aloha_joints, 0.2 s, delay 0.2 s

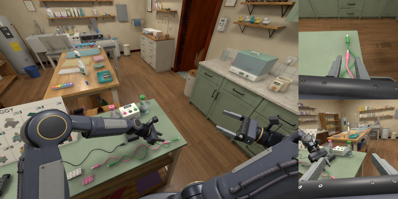R joints 102 11 21 106 64 100 41, 288 -468 269, 84 53 -7, 53 -84 2, 110. L joints -21 56 21 96 17 19 104, 401 -220 83, -4 -71 -71, -100 5 0, 30. Torso joints 527. Base. Camera 53 -29 692, 73 -24 -64, -32 -95 0
[-0.375, 0.973, 0.360, 1.673, 0.290, 0.333, 1.813, 0.28, 1.773, 0.187, 0.358, 1.852, 1.122, 1.745, 0.712, 1.00, 0.527, 0.000, 0.000, 0.000]

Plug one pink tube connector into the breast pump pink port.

[-0.416, 1.091, 0.343, 1.612, 0.292, 0.270, 1.804, 0.21, 1.773, 0.187, 0.358, 1.853, 1.122, 1.745, 0.712, 1.00, 0.527, 0.000, 0.000, 0.000]
